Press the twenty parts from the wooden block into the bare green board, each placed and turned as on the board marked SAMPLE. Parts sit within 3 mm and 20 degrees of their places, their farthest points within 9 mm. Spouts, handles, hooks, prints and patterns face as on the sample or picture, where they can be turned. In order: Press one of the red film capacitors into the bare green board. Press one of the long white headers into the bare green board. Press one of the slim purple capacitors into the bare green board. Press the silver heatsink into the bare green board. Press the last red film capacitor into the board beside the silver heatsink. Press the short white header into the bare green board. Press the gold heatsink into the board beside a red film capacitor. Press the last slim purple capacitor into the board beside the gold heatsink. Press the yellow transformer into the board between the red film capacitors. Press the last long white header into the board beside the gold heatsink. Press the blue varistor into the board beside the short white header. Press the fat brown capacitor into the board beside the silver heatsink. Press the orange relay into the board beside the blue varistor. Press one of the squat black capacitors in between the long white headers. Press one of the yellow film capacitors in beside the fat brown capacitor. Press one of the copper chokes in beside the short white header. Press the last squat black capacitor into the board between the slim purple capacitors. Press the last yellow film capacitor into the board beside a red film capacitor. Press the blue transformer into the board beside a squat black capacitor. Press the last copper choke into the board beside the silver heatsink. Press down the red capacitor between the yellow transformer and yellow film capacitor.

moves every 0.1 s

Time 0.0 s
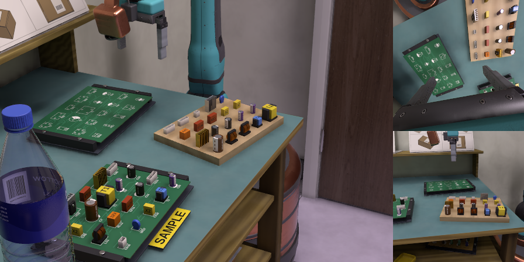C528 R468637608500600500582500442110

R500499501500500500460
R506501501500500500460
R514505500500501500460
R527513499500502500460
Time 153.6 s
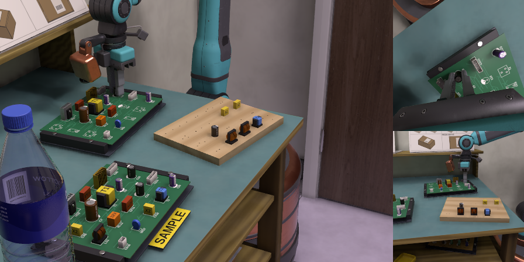C528 R447678641500600499573499432015

R501501501500500500507
hold
hold
R500497500
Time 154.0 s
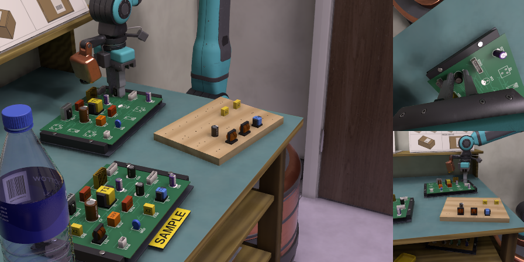C528 R447678641500600499573499432022

R500493500
R500488500
R501481501
R502477501
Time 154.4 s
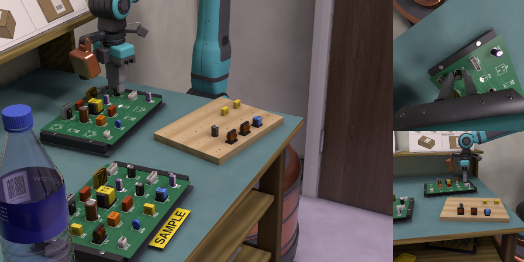C528 R447675641500600499573499432022

R509479498
R518484494
R532488488500499500500
R544490483500498500494
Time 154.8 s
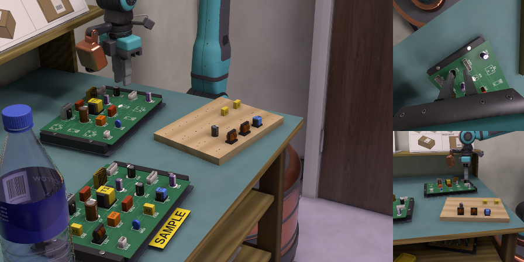C528 R454669639500600499573500432021

R555491479
R562493477
R566496476500499500500
R567499475
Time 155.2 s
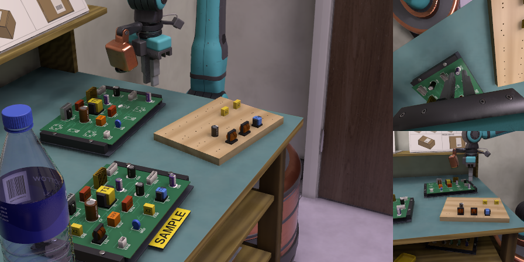C528 R473667632499600499574500433016

R567502475500498499500
R566505475500498499500
R566508475
R566510475
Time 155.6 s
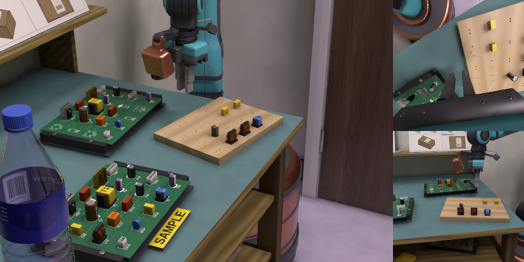C528 R495669624499600500576501435016

R563511476500499499500
R558512478499498499500
R547511482
R535511487
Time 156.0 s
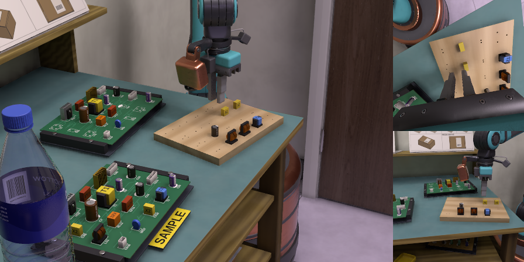C528 R513673617499600499577500436016

R521507493500499499500
hold
hold
hold
hold
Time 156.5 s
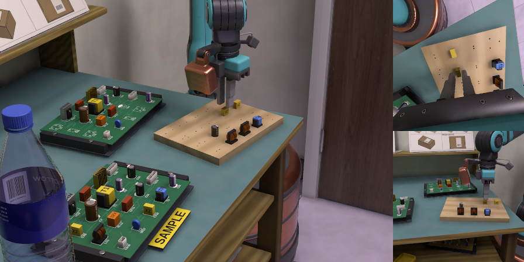C528 R517675616500600500577500437016

hold
hold
R499499501
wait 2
R499505501
R499511500
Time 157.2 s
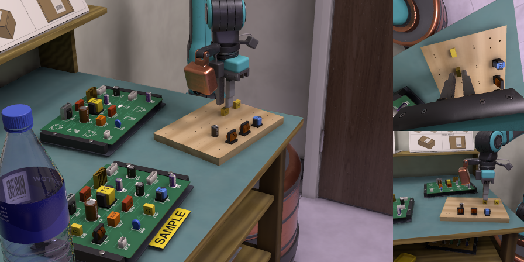C528 R517676616500600500577500437016

R499515500
R499514500
R500509501
R500505502
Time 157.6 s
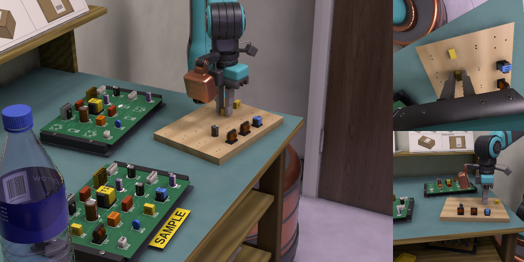C528 R516680615500600500577500437016

hold
hold
hold
R500499501500500500483
hold
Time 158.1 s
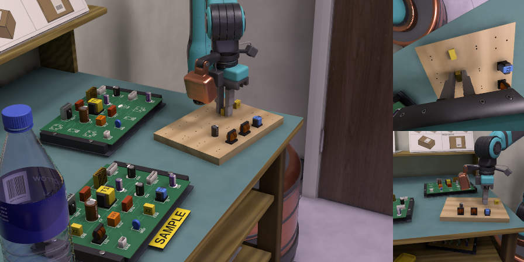C528 R516681615500600500577500437013

hold
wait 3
R500495501
R500490501
R500484501
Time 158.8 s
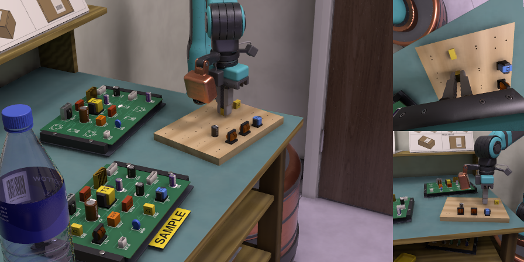C528 R516680615500600500577500437009

R498481501499501500500
R492481499500506500500
R483481497500511500500
R468483494500517500500
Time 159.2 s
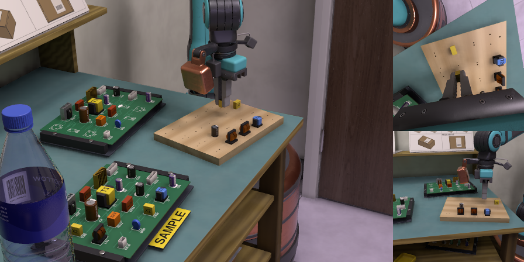C528 R515675615500600499575500434009

R456486491500520500500
R444487489500522500500
R438488487500523501500
R435489487500523501500
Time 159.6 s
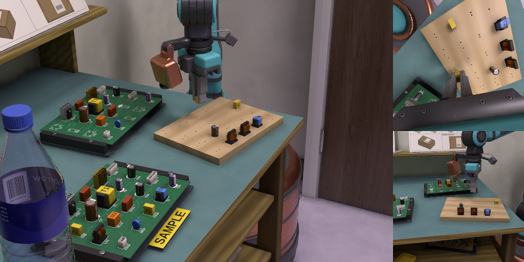C528 R499670611501600500556500417009

R434490486500523501500
R433492486500523501500
R433492486500523501500
R433494486500523501500
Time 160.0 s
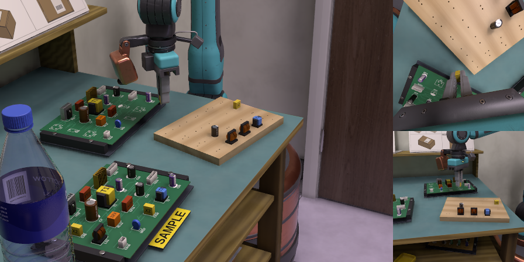C528 R477667605500600500533500405009

R433495486499523501500
R433497486499524501500
R433499486500524501500
R433502486500524500500
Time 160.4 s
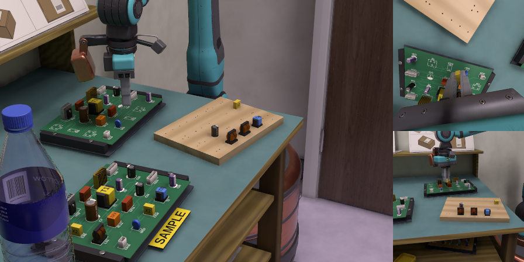C528 R456666600500600499506499400009

R434505485500523500500
R437510487500523500500
R443514488500523501500
R455516491500523501500
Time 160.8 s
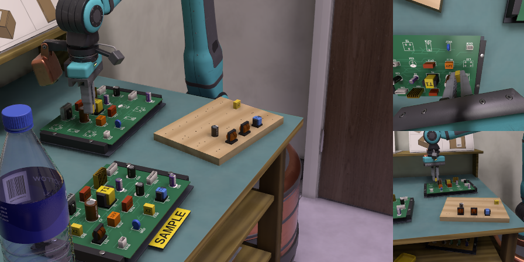C528 R437668595500600499483500401009

R468515493500522501500
R481510496500516501500
hold
hold
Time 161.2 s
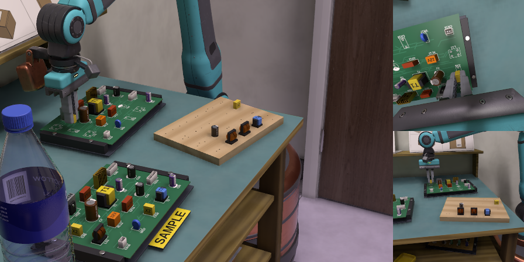C528 R426673593499600500461500408009

hold
hold
R501502501
R501505501
R501507501
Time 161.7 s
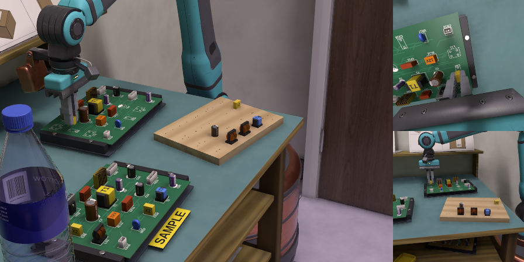C528 R426674593499600500461500408009

R501508501
R501508501
R501509501
R500509501
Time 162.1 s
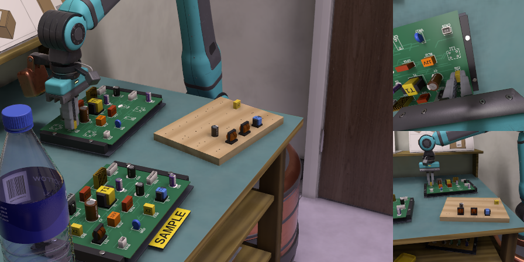C528 R426677592499600499461499408009

R500509501
R500507501
hold
hold
R501501501
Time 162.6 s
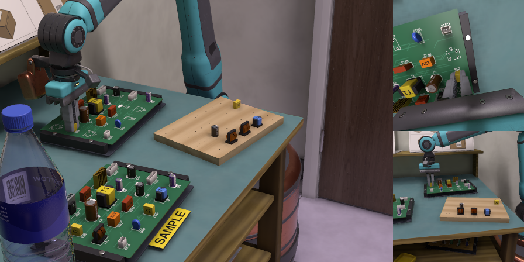C528 R426678592499600500461499408009

R501499501500500500510
R501499501500500500507
hold
hold
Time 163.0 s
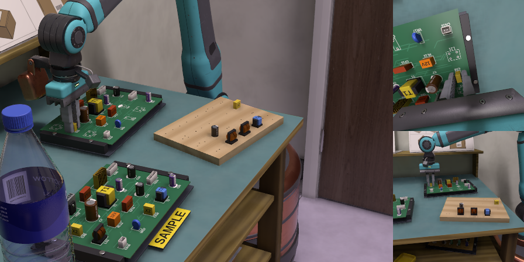C528 R426679593499600500461499408016

R500497501
R500493501
R500488501
R500482501
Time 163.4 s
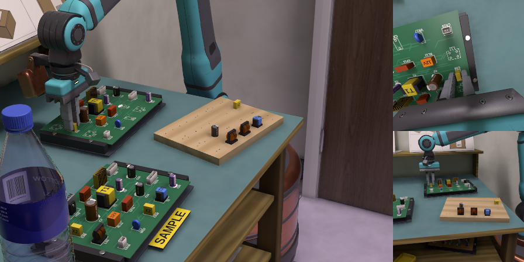C528 R426676593499600500461499408016

R502479501500499500500
R509481500500495500500
R518485498500489500500
R533489496500484500500
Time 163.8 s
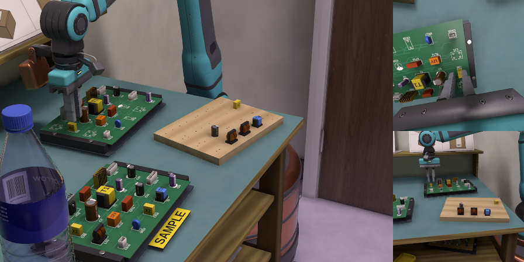C528 R429671592499600500467499406016

R545490494500480500507
R556490493500478500500
R563491491500476500500
R566494491500476500500
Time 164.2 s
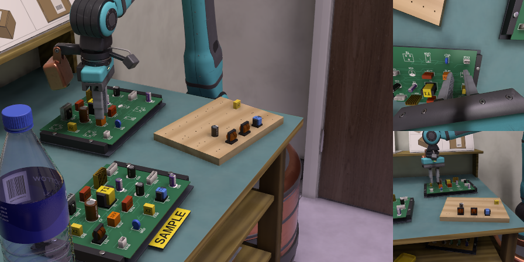C528 R447668590499600500491500400023

R567496490500476499500
R567497491500477499500
R568498491500477499500
R568499491500477500500
